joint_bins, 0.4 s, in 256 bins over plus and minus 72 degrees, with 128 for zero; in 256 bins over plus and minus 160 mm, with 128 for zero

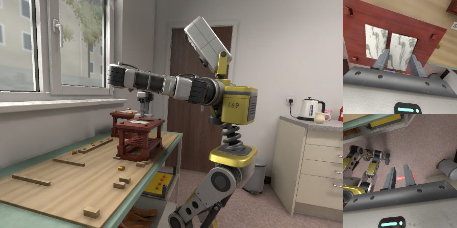R joints 101 87 -83 129 -78 103 18, 300 -341 240, 0 1 -100, 42 -91 0, 22. L joints 100 45 -88 111 100 -96 -86, 400 163 232, -1 0 -100, 45 -89 -1, 55. Torso joints 378. Base. Camera -289 789 357, 62 -78 -13, -78 -62 5

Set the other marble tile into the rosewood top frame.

128 128 128 128 128 128 128 51 124 125 126 127 125 131 127 105 128 128 128 128
